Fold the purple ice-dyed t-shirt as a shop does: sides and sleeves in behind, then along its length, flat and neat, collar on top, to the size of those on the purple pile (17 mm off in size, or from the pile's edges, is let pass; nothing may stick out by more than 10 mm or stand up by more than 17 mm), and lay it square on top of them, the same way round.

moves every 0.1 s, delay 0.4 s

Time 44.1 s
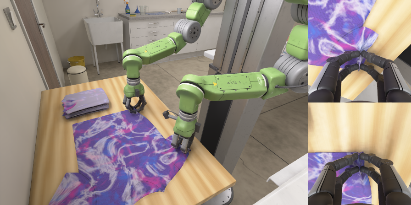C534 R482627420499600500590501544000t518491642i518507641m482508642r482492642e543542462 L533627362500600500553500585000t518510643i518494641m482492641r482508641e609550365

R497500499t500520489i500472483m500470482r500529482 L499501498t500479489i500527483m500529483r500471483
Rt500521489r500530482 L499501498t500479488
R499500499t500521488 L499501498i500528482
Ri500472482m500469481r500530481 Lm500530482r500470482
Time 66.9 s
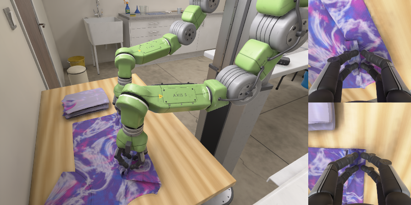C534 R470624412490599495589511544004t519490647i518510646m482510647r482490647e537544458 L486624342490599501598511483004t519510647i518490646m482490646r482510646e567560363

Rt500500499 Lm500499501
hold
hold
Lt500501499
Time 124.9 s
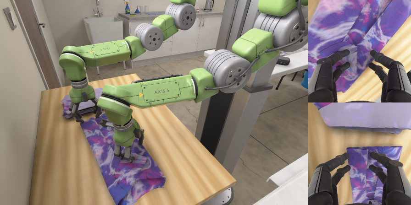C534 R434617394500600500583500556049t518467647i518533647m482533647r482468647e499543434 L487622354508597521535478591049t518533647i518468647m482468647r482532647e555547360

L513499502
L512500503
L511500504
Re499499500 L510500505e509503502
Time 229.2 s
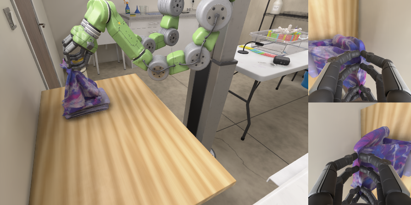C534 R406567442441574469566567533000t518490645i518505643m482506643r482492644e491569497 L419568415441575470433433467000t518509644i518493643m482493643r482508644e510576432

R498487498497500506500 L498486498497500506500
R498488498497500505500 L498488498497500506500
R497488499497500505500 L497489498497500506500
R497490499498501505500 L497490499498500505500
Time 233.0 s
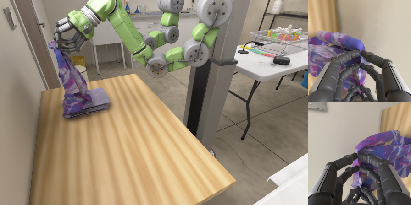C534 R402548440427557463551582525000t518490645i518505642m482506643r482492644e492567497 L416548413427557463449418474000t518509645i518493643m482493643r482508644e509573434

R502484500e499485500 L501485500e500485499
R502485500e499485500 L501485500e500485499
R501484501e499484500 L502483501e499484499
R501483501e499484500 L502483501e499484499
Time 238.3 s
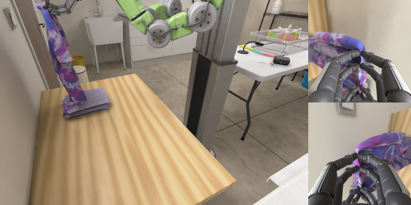C534 R402516440427557463551582526000t518490645i518505642m482506643r482492644e493533497 L415516413427557463448418475000t518509645i518493643m482493643r482508644e510540434

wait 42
B500501500
B501507500
B502518500
R502499498500500500500 B503530500
R503499493 B504540500
B506549500
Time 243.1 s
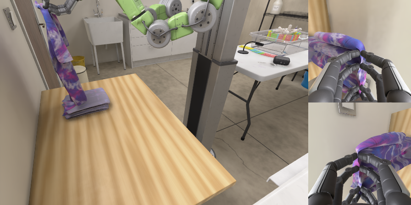C534 R402516440427557463551582526000t518490645i518505642m482506643r482492644e493533497 L415516413427557463448418475000t518509645i518493643m482493643r482508644e510540433

B507556500
B507560500
B506561500
B507562500
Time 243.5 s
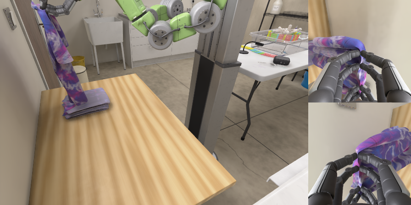C534 R404516431427557462551582525000t518490645i518505642m482506643r482492644e495533486 L418516404427557463448418475000t518509645i518493643m482493643r482508644e513540423

B507560500
B506555500
B505549500
B504540500
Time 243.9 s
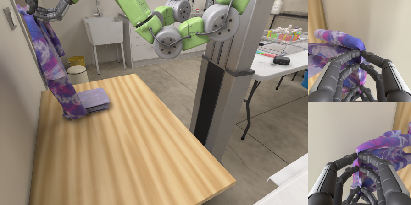C534 R410516405427557463551582526000t518490645i518505642m482506643r482492644e501533463 L423516378427558463448418474000t518509645i518493643m482493643r482508644e518540399

B504531500
B502519500
B501508500
hold
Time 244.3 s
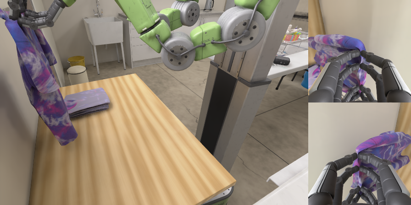C534 R416516382427557463551582526000t518490645i518505642m482506643r482492644e506533440 L429516355427558463449418474000t518509645i518493643m482493643r482508644e523540376

hold
hold
hold
hold
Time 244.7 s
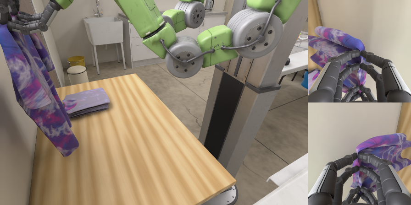C534 R418516373427557463551582526000t518490645i518505642m482506643r482492644e508533431 L431516346427558463449418474000t518509645i518493643m482493643r482508644e525540368

hold
hold
hold
hold
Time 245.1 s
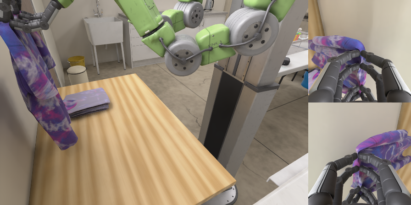C534 R417516375427557463551582525000t518490645i518505642m482506643r482492644e508533431 L431516348427557463448418475000t518509645i518493643m482493643r482508644e525540368

hold
hold
hold
hold
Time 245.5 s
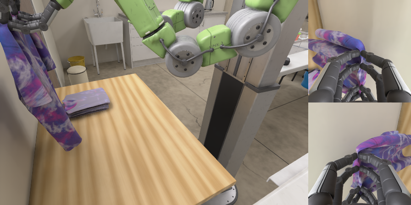C534 R418516374427557463551582526000t518490645i518505642m482506643r482492644e508533431 L431516347427557463449418474000t518509645i518493643m482493643r482508644e525540367

hold
hold
hold
hold
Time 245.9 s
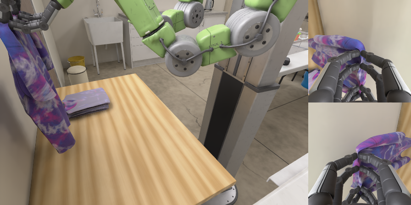C534 R418516374427557463551582525000t518490645i518505642m482506643r482492644e508533431 L431516347427557463448418475000t518509645i518493643m482493643r482508644e525540368

hold
hold
hold
hold
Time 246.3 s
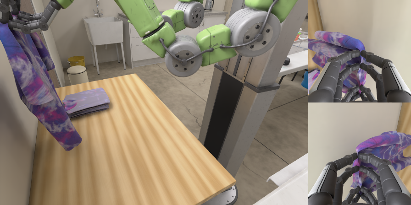C534 R418516374427557463551582525000t518490645i518505642m482506643r482492644e508533431 L431516347427557463448418475000t518509645i518493643m482493643r482508644e525540368

hold
hold
hold
hold
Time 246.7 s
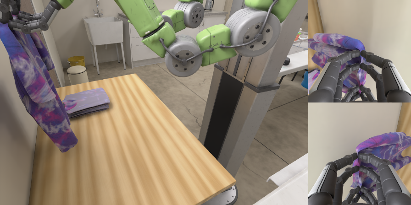C534 R418516374427557463551582525000t518490645i518505642m482506643r482492644e508533431 L431516347427557463448418475000t518509645i518493643m482493643r482508644e525540368

hold
hold
hold
hold
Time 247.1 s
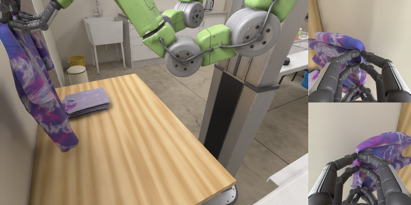C534 R418516374427557463551582525000t518490645i518505642m482506643r482492644e508533431 L431516347427557463448418475000t518509645i518493643m482493643r482508644e525540368

hold
hold
hold
hold
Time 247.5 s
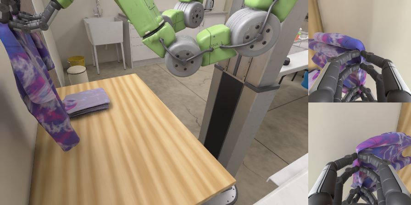C534 R418516374427557463551582525000t518490645i518505642m482506643r482492644e508533431 L431516347427557463448418475000t518509645i518493643m482493643r482508644e525540368

hold
hold
hold
hold
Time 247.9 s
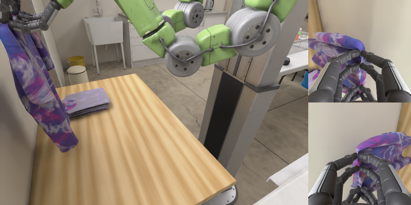C534 R418516374427557463551582525000t518490645i518505642m482506643r482492644e508533431 L431516347427557463448418475000t518509645i518493643m482493643r482508644e525540368

hold
hold
hold
hold
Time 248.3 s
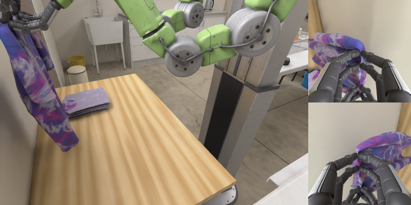C534 R418516374427557463551582525000t518490645i518505642m482506643r482492644e508533431 L431516347427557463448418475000t518509645i518493643m482493643r482508644e525540368

hold
hold
hold
hold
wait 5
